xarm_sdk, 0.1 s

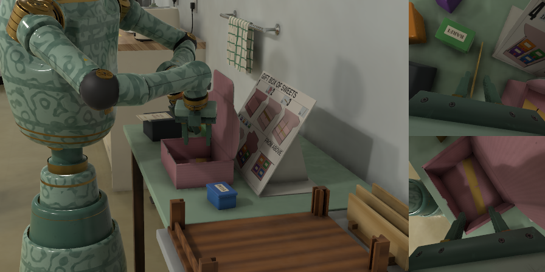R 451 -64 908, -5 31 -95, 98 18 1, 52. L 353 226 849, 32 28 -91, 65 -76 0, 30. Base. Camera 897 -1561 1412, -26 92 -30, 96 28 1
right.set_servo_cartesian([450.8, -63.7, 908.4, 179.5, -18.4, 100.4])
right.set_gripper_position(400)
left.set_servo_cartesian([352.5, 225.8, 849.4, -180.0, -24.9, 40.8])
left.set_gripper_position(233)
base.move(0.0, 0.0, 0.0)

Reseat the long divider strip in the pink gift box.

right.set_servo_cartesian([454.9, -54.4, 889.5, 180.0, -10.7, 102.1])
left.set_servo_cartesian([352.5, 225.7, 849.4, -180.0, -24.8, 40.8])
base.move(-0.1, 0.0, 0.0)
